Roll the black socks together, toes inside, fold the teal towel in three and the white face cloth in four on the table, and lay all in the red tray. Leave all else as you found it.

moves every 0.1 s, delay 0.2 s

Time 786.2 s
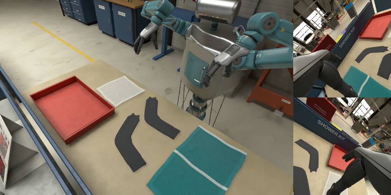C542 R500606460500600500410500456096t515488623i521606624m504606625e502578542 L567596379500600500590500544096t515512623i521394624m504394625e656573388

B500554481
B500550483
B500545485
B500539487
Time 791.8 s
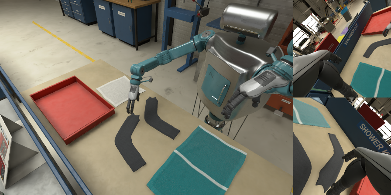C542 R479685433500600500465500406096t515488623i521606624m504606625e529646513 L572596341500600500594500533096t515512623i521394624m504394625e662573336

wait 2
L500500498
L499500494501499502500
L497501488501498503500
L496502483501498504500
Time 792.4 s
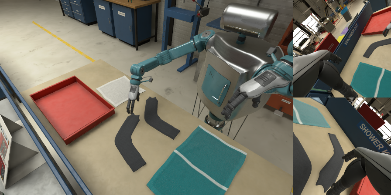C542 R479686433500600500465500406096t515488623i521606624m504606625e529646513 L572596340499600500594500533096t515512623i521394624m504394625e662573336

L495504478502497506500e499522488
L494506473503496507500e497529485
L493509468503496507500e496531485
L491513464503495507500e495534485
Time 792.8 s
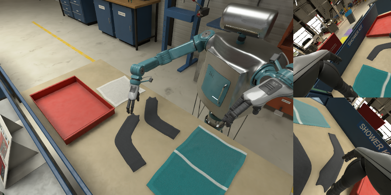C542 R479686433500600500465500406096t515488623i521606624m504606625e529646513 L570597332492600503593507537096t515512623i521394624m504394625e662579332

L489518462504494508500
R500501500 L487525461505493508500
L485531462505493507500
L481538464505493505500
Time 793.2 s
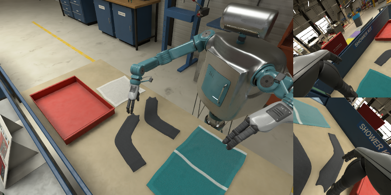C542 R479685433500600500465500406096t515488623i521606624m504606625e529645513 L566602319482598508589513544096t515512623i521394624m504394625e660594326

L477544468505494504500e477545494
L474550473505494503500e474551498
L469555480505494502500e468552502
L465559488505495500500e465548506
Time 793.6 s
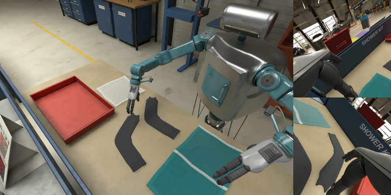C542 R479686433500600500465500406096t515488623i521606624m504606625e529646513 L556621302472595514582516554096t515512623i521394624m504394625e652615322

L461562498504497498500e461547511
L458563508503498496500e458543515
L456561517502499495500e456539520
L455557526500500494500e455534524
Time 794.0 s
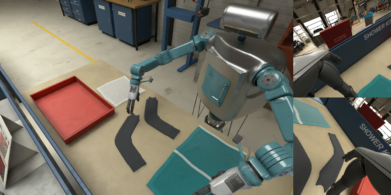C542 R479686433500600500465500406096t515488623i521606624m504606625e529646513 L541647299472594520579511560096t515512623i521394624m504394625e637636324

L454552534499501493500e454529527
L454546540497503492500e454523529
L456539545496504492500e456518531
L459531548495504493500e459513532
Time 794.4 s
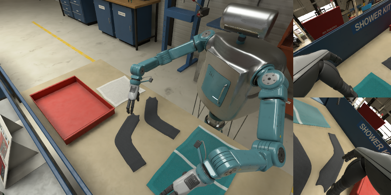C542 R479686433500600500465500406096t515488623i521606624m504606625e529646513 L524668308480596521580504560096t515512623i521394624m504394625e617651334

L463523549494505494500e463509533
L467517547493506495500e467505532
L471511545493506496500e471502529
L475507542493505496500e475501527
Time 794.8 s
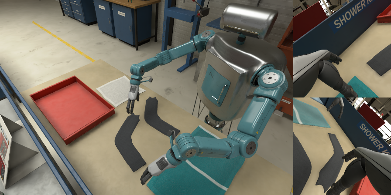C542 R479685433500600500465500406096t515488623i521606624m504606625e529646513 L505683331493599514585498553096t515512623i521394624m504394625e599657348

L479503537493505497500e479499524
L483501531494504498500e483498520
L487500524496503499500e488498516
L491500517497503500500e492499512
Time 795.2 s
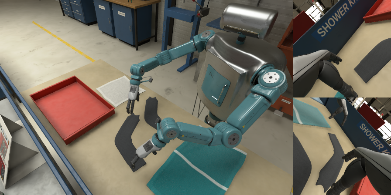C542 R479686433500600500465500406096t515488623i521606624m504606625e529646513 L495686348499600504588499547096t515512623i521394624m504394625e588657359

L494499511498502500500e495499507
hold
hold
hold
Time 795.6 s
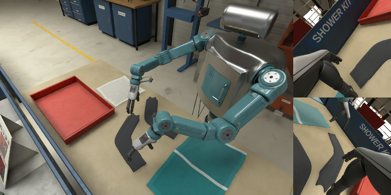C542 R479686433500600500465500406096t515488623i521606624m504606625e529646513 L491686354500600500590500544096t515512623i521394624m504394625e584656365

R500503500t500503501i500497501m500496500 L500503500t500497501i500504501m500504500
R500507500t500504501m500498500 L500507500t500496501i500503501m500502500e502501497
R500509500t500502501i500498501m500498500 L500509500t500498500i500501500e503501497
R500509500t500504501i500495501m500495500 L500508499t500495501i500504500m500505500
R500508500t500506500i500495500 L501508500t500494500i500506500
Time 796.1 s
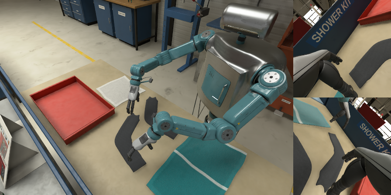C542 R479687433500600500465500406096t515490624i521604625m504604625e529646513 L491687354500600500590500544096t515510624i521397625m504396625e584656364

R500508500t500508500i500495500m500493500 L500508500t500491500i500508500m500507500
R499508500t500509500i500495498m500495500 L500508500t500495500m500510500
R499508500t500508500i500498498m500493500 L500508500t500494500i500507500m500507500
R500508500i500498498 L500508500t500494500i500506500m500510500
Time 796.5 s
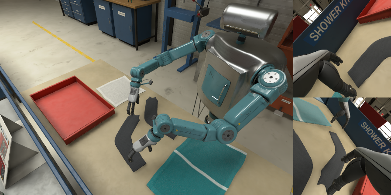C542 R479691433500600500465500406087t515495624i521594627m504599625e530648512 L491691354500600500590500544085t516503624i521404625m504401625e585657364

R500509500500500501500t500503498i500495499m500493500 L500508500t500492500i500508500
R500509500i500497500 L500509500i500506500
R500508500t500505500i500495500m500493500 L500509500t500493500i500508500m500506500
R500508500t500505500i500496500 L500508500
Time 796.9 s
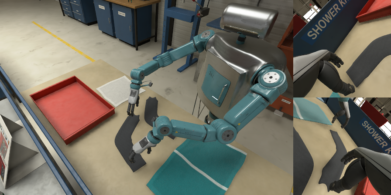C542 R479694433500600500465500406072t515504624i521590626m504591625e531649512 L491694354500600500590500544068t515495624i521412625m504413625e585658365

R500508500t500505500m500495500 L500507500t500495500i500505500m500505500
Rt500505500i500496500m500495500 L500504501t500496500i500504500m500505500
Rt500504500i500496500 Lt500496500
Rt500505500m500499500 L500500500t500499500i500501500m500501500
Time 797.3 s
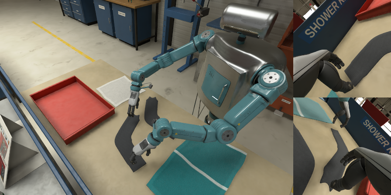C542 R479698433499600500465500406061t515509624i521585626m504584625e531650512 L491698354500600500590500544055t516489624i521420625m504418625e585659366

Rt500501500m500499500 Lt500493500i500505500m500502500
R499503500501500500500t500504500i500497500m500498500 L499503500t500499500i500501500m500501500
R496518497t500499500i500499500m500499500 L492517499500501499500t500493499i500505499m500504499
R494532494502500499500 L485531498t500501500i500498500m499500500
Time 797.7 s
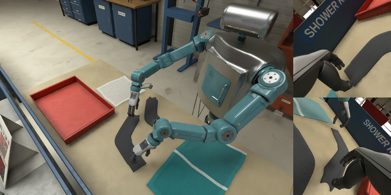C542 R479698433499600500465500406052t516514624i521581626m504581625e532650512 L491698354500600500590500544048t516485624i521423625m504422625e586659366

R496532495 L488531498501501499500m500499500
R498522498 L495523499
R500511500 L499511500
hold
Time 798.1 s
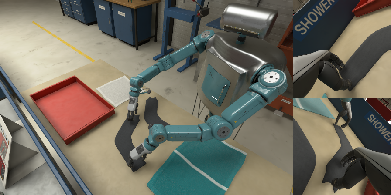C542 R477708432501600502465502406052t515513624i521580626m504580625e533652505 L487708354502600501590498543044t515482624i521424625m504423625e581656369

hold
Ri501501500 L500501500
hold
hold
L500502500
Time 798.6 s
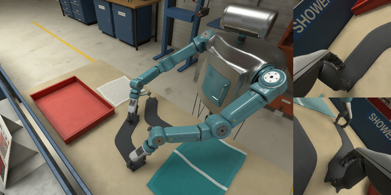C542 R477711432500600502465502406052t515513624i521580625m504580625e533653504 L487711354501600501590498543046t515483624i521423625m504422625e580656370

Rm500501500 Lm500501500
Ri500501500
hold
Lm499500501
Rm499501501 Li501500501
R500503500i500501500 L500503500
R500505500 L500506499
R500506501 L500507500
R499506501 Lm500499500
Ri501502500 Li500498500
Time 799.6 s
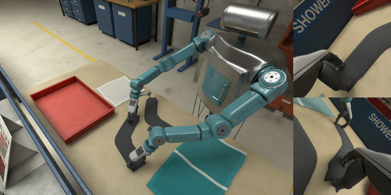C542 R477711431500600501465501406052t515513624i521580625m504580625e533653504 L486711354500600501590499543045t515483624i521424626m504424625e580656370

hold
Lm500498501
Rm500503500 Li500497500
Lm501498501
R500504501500500500500i500503500m500503501 L501505500500500499500m501497501
Rt500504500i500498500m500497501 L501504500499500500500t500499500i501500500m500499500
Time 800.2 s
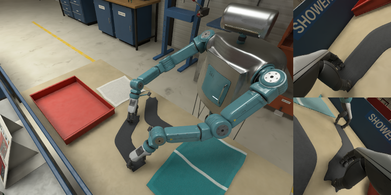C542 R477711431500600501465501406052t515513624i521580625m504580625e533653504 L486711354500600501590500543045t515483624i521424625m504424625e580656370

R499503500500500500500t500506500i500497500m500499500 Lt500492499i500505499m500503499
R499503498500500500500t500513499i499492500m500496500 L501504499500500500500t501485498i500510499m500505499
R499503498499500500500t501519497i499487499m500494499 L501504500500500501500t501481497i499512498m500507499
R499503498t501517496i499488498m500493499 L501504500t501485497i500511498m500506499
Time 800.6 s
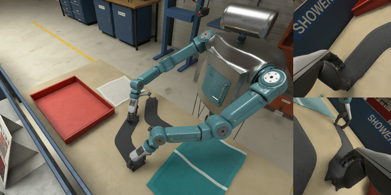C542 R477711431499600499465499406047t515517624i521578625m504579625e534654505 L486711354499600499590501543040t515480624i521425625m504425625e581657370

R499503498t501513497i500489498m500493499 L501504500500500501500t501489497i500509498m500507499
R499503498499500500500t500508498i500491498m500493499 Lt500493498i500507499m500506499
R499502498t500506499 L501503500499500501500t500495499m500505500
R499502498499500500500t500505499i500494499m500495500 Lt500496500i500504500m500504501
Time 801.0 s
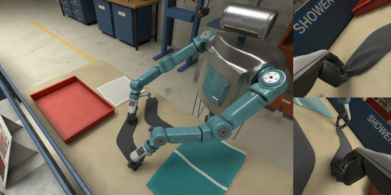C542 R476712430498600498465497406017t516536621i520565623m504570624e534654504 L486712354497600499590503543012t517462621i521438623m504433623e582658370

R499502497t500504500 Lt500496499i500504499m500504500
R499502497499500500500t500504500i500496500m500496501 L501503500500499501500t500495499i500505499m500504500
R499502497t500504499i500496500m500497500 Lt500495499i500505499m500503500
R499502498499500500500t500505498i500495499m500497500 L501503500499500501500t500495499m500503500
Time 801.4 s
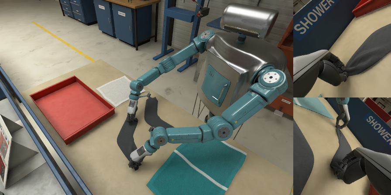C542 R476712429498600496465496406007t516540620i520559622m504564623e534654502 L487712354496600498590505542004t517459620i521442623m504438623e583659370

R499503497499500501500t500506498i500495499m500497500 Lt500494498i499506499m500503500
R499502497i500495499 Lt500493498i499507499m500503500
R500501499t500507498i500495499m500498500 L500502500500500500500m500503499
R500500500t501508498i500494499m500498500 L500501500t500492497i500508497m500503499
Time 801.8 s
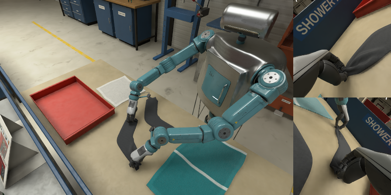C542 R475712427497600494465494406003t516541621i521557623m504560623e534654502 L487712354494600497590507543002t517458621i521442623m504441623e584660370

R500499500m500498500 L501500499t500490497i500508497m500504499
R500496500t501509497i500493498m500497500 L501497499
R500487500i499492498 L500488500
R500479499499500500500i499492497m500497499 L500479500i500509497m500503499
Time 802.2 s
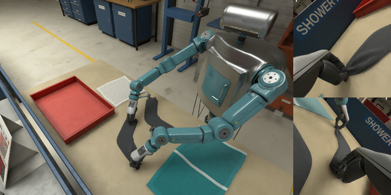C542 R475711427497600494465494406001t516541622i521557624m504558623e534654502 L487711354494600497590507543001t517459622i521443624m504443623e584660370

R500476500t501510497 L500475500t500490496i500510497
R500479500i500491497m500497499 L500479500
R500488500 L499488500t500489496m500504499
R500496500t501511496
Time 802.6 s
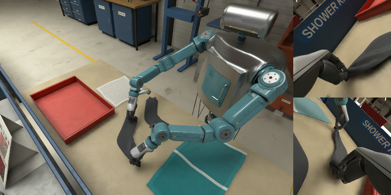C542 R476703427497600494465493407000t516542622i520557624m504557623e533652504 L487703354494600497590507543000t517459622i521443625m504444624e585660368

Ri499490496m500497499 L500500500i499510496
Lt500488496i499511496
hold
hold
Lt500488495m500504499
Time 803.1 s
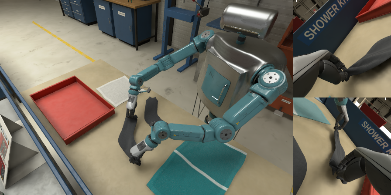C542 R475701427497600494465493407000t516542622i521557625m504556624e532651505 L487701354494600497590507543000t517458623i521443625m504445624e585659368

Li499512496
hold
Lt500487495m501504498
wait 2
R505494506501499499500 L508494508501499499500
R512486514503497499500 L519485518501497498500i499512495e512509495
R516481520504496499500e497494526 L526481524501496497500e514508490
R516482521504495499500 L527482526502495496500e511508494
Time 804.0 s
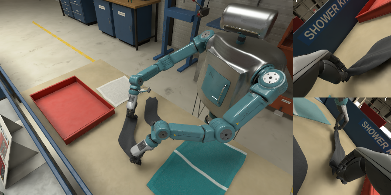C542 R476700428498600494466494406000t516542622i520557625m504556624e532651506 L488700355494600498590506543000t517459623i521443625m505445624e585660368

R513487522503495499500 L527488528502495497500e510511502
R511492523502494499500 L526492530501494498500e510512507
R509496524500494499500 L526496533501494498500e509512510
R507500526500493499500 L525500535501493499500e507509506
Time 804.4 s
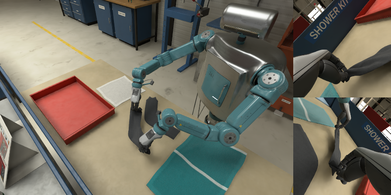C542 R482693436498600499471498404000t516542622i520557625m504556624e531649517 L498693364498600499587502549000t517459623i521444625m505445624e591665366

R506502526500493500500 L524502535500493500500e507508505
R506503526500493500500 L524503534499493500500e505505504
R507504525499494500500 L525505533500493500500e504506506
R509506524499494499500 L525506530500493500500e506509510
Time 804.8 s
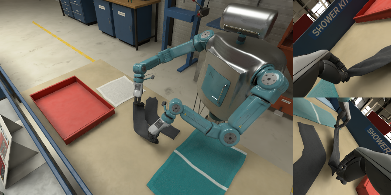C542 R486692448499600499482499402000t516542622i520557625m504556624e533649527 L510692380499600499581502558000t517459623i521444625m505445624e595669368

R513508521500495499500 L524508526500495499500
R517511517500497500500 L524511521500497499500
R520514513 L525514516
R523516511 L525516512
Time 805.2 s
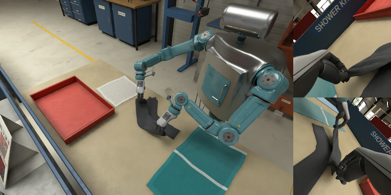C542 R490695458500600498490498400000t516542622i520557625m504556624e537650536 L521695393498600499576502565000t517459623i521444625m505445624e598673372

R523517510 L523518509
R522517509 L521518508
R518517507 L518517507e519509504
R514516505 L515516506
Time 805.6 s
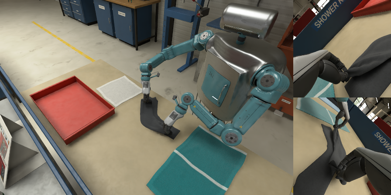C542 R500701463499600498491498400000t516542622i520557625m504556623e543652545 L531701399499600499575502566000t517459623i521444625m505445624e606678374

R512516505 L512515505
R511515504 L510515504
R507511503 L507511503
L503505501
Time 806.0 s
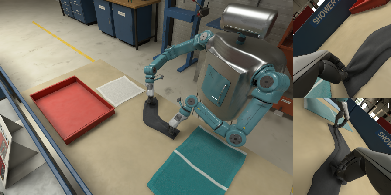C542 R506707466499600498491498400000t516542622i520557625m504556623e548654549 L538707402499600499575502566000t517459623i521444625m505445624e613681375

R500501501
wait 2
R500501500
hold
R500501502t500507498i500493498m501499500 Lt500491497i499508497m500502499
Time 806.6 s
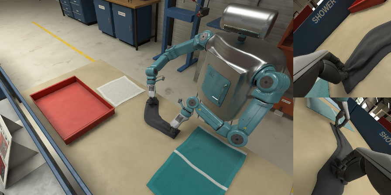C542 R508711467499600498491498400000t516542622i520557624m504556623e549654550 L540710403498600499575502566000t517459623i521444625m505445624e615681375

R500501503t499496501i500501500m500504501 Lt499501500i500501499m500497501
R500501504t499490502i501506501m500507502 Lt498509501i500495500m500493501
R501501504t499490502i500505501 Lt498508501i500496500m500494501
R501501504t499486501i500510500m500511501 Lt498514502i500490501m499489501
R501501504t500495500i500505500m500506501 Lt499509501i500493501m499493501
